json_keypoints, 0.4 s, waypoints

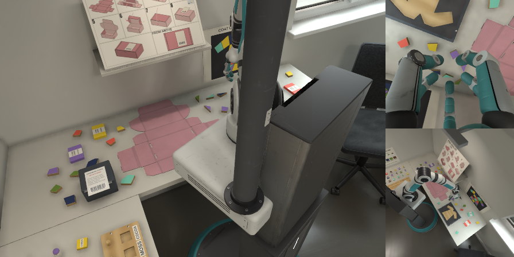R 401 -356 1011, 0 0 -100, 80 59 0, 45, tips 0 -31 147, 29 -9 146, 18 24 146, -18 24 146, -29 -9 146. Base. Camera -251 485 1688, 56 -47 -68, -69 -72 -6
{"arm": {"points": [401.7, -356.0, 1131.4, 375.1, -375.4, 1011.5, 427.1, -337.0, 1011.2], "thumb": [0.0, -30.7, 146.7], "index": [29.3, -9.4, 146.2], "middle": [17.8, 24.4, 146.4], "ring": [-17.8, 24.3, 146.4], "little": [-29.3, -9.4, 146.2]}, "base": [0.0, 0.0, 0.000]}

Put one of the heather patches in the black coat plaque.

{"arm": {"points": [401.8, -356.3, 1029.7, 375.1, -375.9, 909.8, 427.4, -337.1, 909.5], "thumb": [0.0, -30.2, 145.9], "index": [29.4, -9.3, 146.2], "middle": [17.6, 25.3, 146.5], "ring": [-17.6, 25.2, 146.5], "little": [-29.4, -9.3, 146.2]}}
